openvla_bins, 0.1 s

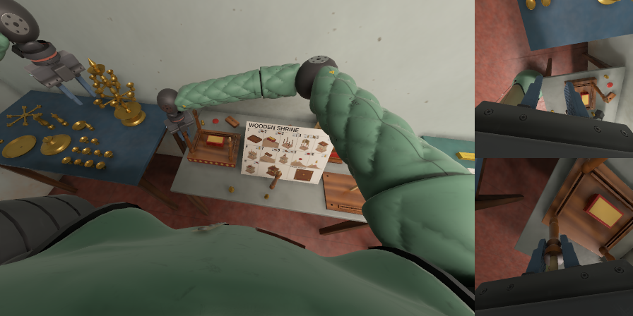R -252 -106 770, 0 51 86, 81 -51 30, 24. L -522 -209 540, 0 51 86, 52 -73 44, 40. Base. Head 9 59. Camera 1591, 1 -51 -86

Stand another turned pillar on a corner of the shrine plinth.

128 128 129 128 128 128 0 128 128 128 128 128 128 92 128 128 128 128 128
